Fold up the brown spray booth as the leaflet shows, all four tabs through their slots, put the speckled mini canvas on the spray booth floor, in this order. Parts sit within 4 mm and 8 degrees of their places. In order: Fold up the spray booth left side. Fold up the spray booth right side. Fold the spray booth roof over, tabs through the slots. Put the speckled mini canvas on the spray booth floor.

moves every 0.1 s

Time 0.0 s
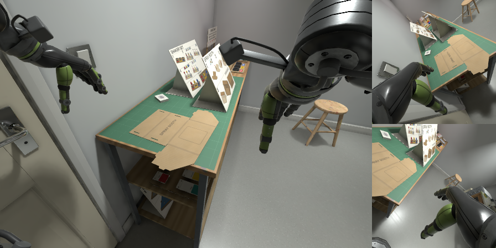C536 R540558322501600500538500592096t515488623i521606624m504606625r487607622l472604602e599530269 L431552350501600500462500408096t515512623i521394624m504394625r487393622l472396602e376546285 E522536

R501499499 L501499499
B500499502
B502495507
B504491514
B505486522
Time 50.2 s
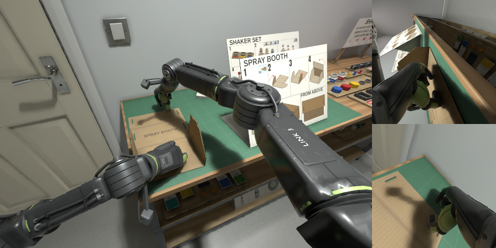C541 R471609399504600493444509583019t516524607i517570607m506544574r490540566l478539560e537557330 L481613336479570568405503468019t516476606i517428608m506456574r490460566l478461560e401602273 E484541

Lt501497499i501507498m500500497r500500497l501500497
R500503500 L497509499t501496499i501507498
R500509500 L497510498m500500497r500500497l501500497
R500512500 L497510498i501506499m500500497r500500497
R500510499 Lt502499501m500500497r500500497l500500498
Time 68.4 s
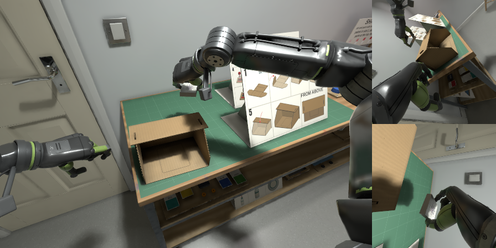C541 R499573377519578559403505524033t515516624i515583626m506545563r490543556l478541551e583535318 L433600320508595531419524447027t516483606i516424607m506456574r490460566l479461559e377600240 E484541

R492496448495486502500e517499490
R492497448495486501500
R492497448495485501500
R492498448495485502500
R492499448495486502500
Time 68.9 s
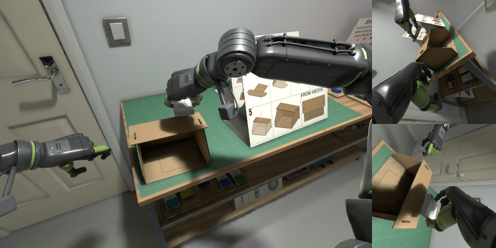C541 R494572349501583555400504497033t514517624i515584625m506545563r490543556l478541551e591535314 L433600321508595531419524447027t516483606i516424607m506456574r490460566l479461559e377599240 E484541

R491500448495486501500e506498495
R491499448495486501500e504497496
R491501449496486501500e503498498
R492511455497487502500
R493524464499490502500
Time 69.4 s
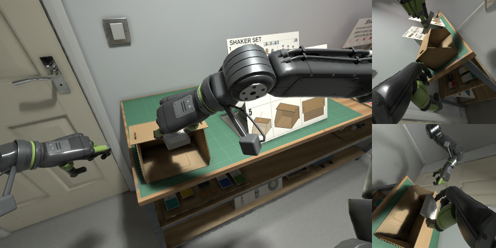C541 R489576322486586549404501472033t514517624i515584625m506545563r490543556l478541551e593535312 L433600321508595531419524447027t516483606i516424607m506456574r490460566l479461559e377599240 E484541

R495538481502495503500t501511498
R497548496504498503500
R498551506506500503500
R498549512508502504500
R499539522512504505500
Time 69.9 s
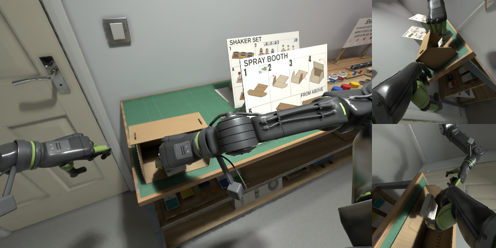C541 R487601323481580557404498471033t515517624i515584625m506545563r490543556l478541551e593550316 L433600321508595531419524447027t516483606i516424607m506456574r490460566l479461559e377599240 E484541

R499527530514505506500
R499519528511504504500
R498514520507502502500
R498508511
R500504503
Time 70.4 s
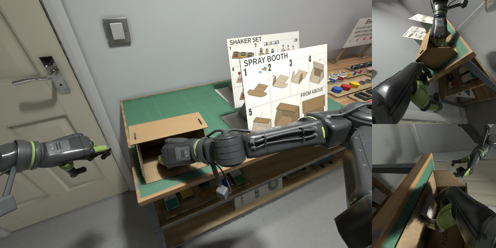C541 R486609335480570569403497475032t514517624i515584625m506545563r490543556l478541551e593562317 L433600321508595531419524447027t516483606i516424607m506456574r490460566l479461559e377599240 E484541

R501502500
R501503500
Rt503511499
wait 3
Rt503508499i501491500
Rt501503500i500497500
Rt500499500i500501500
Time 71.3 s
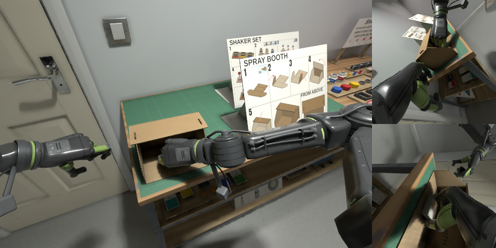C541 R486610335480569569403496475033t513517624i514585625m506545563r490543556l478541551e593562317 L433600321508595531419524447027t516483606i516424607m506456574r490460566l479461559e377600240 E484541

Rt500497500i500503500
Rt500495500i500505500
Rt501489500i501506500m500499505r500498504l500499504
Rt502488500i501501500m500498507r500499504l500499503
Rt503490500i501498500m500499507r499500505l501498505
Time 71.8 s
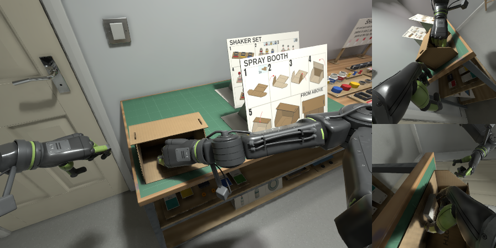C541 R486610335480570569403497475047t513505624i515590625m506543569r490542559l478540554e593562317 L433600321508595531419524447027t516483606i516424607m506456574r490460566l479461559e377599240 E484541

R501498498t503491500i500500501m500500506r500499505l500500503
R502495495i500501500r500499505l500500503
R503490490499500500500t502495500i500502500r500499503l500500502
R503482481495499499500t500501500m500500501r500500502e501481499 Le500500500
R503475473491497497500t499504500l501500501
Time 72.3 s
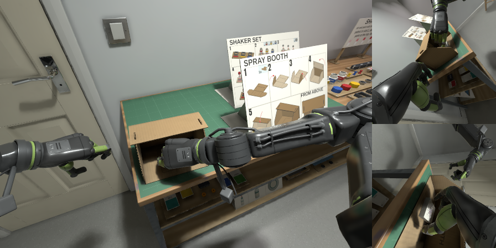C541 R487605329480574565403497474054t516499624i515591626m506543574r490541565l478540558e594559316 L433600321508595531419524447027t516483606i516424607m506456574r490460566l479461559e377599240 E484541

R504466473488497495500r500500501l501500501
R506459478486499495500
R506453485486502495500t500501500l500499501
R508451493487505496500
R514453500488508497500
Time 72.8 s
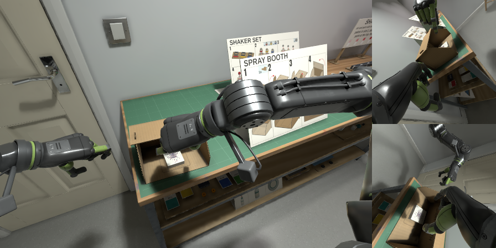C541 R491583320489588546402499478051t515502624i515591626m506543574r490540566l479539559e595540313 L433600321508595531419524447027t516483606i516424607m506456574r490460566l479461559e377599240 E484541

R522458504487510497500
R528466507487512498500 L501499499
R531474509488512499500
R530480510489511499500e516500484
R526484509491510499500
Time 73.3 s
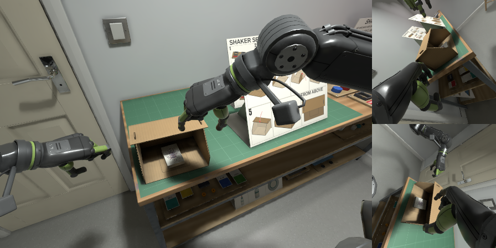C541 R507568324499596527400499499050t515502624i515591626m506543574r490540566l479539559e603537304 L433600321508595531419524447027t516483606i516424607m506456574r490460566l479461559e377599240 E484541

R515490505495507499500
hold
hold
hold
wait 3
R500499500
